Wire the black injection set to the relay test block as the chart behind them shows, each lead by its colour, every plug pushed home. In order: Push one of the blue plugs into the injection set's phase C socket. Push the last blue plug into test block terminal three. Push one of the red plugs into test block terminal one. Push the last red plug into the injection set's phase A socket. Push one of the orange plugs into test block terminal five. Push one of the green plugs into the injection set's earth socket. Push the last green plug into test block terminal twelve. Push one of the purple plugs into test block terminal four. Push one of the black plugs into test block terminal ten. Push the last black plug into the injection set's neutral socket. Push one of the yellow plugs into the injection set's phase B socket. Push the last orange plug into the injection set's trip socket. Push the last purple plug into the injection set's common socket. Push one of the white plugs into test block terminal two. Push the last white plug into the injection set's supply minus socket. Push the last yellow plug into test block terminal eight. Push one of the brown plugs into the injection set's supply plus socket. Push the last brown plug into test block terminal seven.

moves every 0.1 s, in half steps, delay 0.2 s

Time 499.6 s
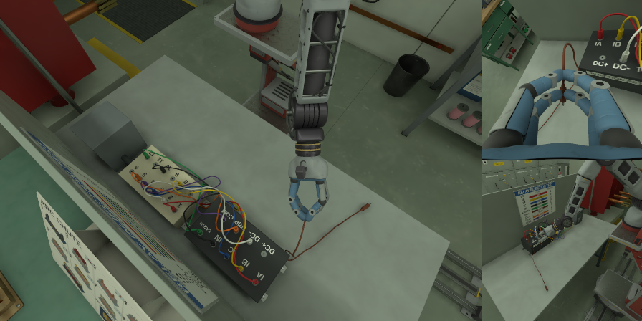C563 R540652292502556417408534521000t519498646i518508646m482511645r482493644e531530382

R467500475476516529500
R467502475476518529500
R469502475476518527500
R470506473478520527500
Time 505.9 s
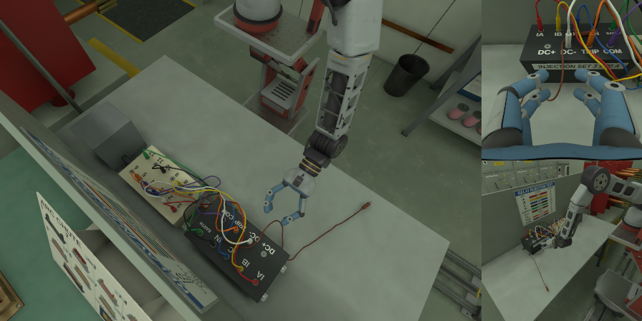C563 R526677299449556435421500561040t519472646i518528647m482528647r482472647e547554374

hold
hold
hold
R497504495503500496500t500503500i500496500m500497500r500504500
R493508491505502495500t500507500i500492500m500493500r500507500
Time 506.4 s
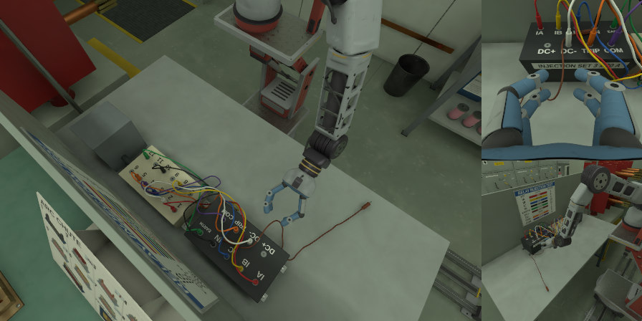C563 R526677299449557435421500562040t519472646i518528647m482528647r482472647e546553374

R492510489507504495500t500509500i500489500m500490500r500510500
R492512487507506495500t500505500i500494500m500495500r500505500
R490514484507506493500t500505500i500495500m500495500r500505500
R488516484507506493500t500504499i500493498m500494498r500506498
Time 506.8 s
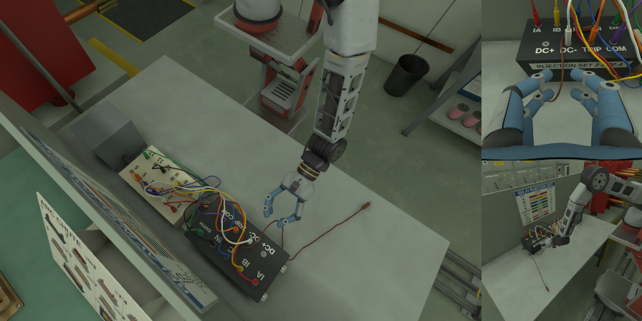C563 R525679297450561439423500564022t519481646i518519647m482520647r482481647e544554373

R488514484509506493500t500512496i500481493m500482493r500518493
R490514482507506493500t499500500i500499500m500499500r500501500
R492512487505504495500t500497502i500505502r500495502
R495508491505502497500m500508503
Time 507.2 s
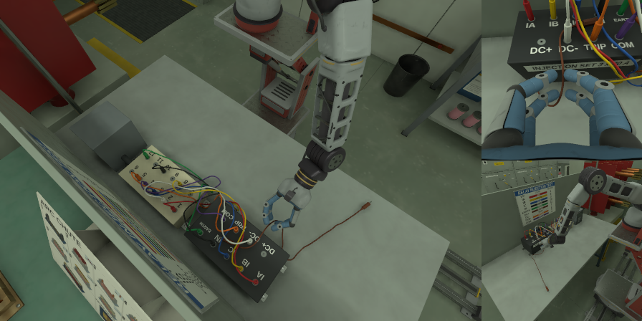C563 R522682294450567445426500567002t518489644i518507643m482510643r482491643e541557371

R497504495t500498501m500504502
R499502496502500498500m500501501
hold
hold
